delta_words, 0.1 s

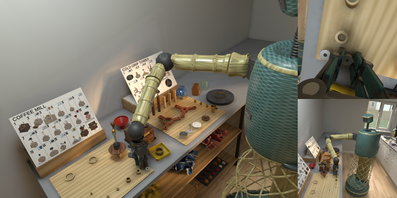R -145 934 855, -1 100 1, -67 -1 74, 23. Base. Camera 968, -6 52 85, 99 11 0

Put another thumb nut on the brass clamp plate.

R right 1 up 14 near 1 ccw 2 close 4
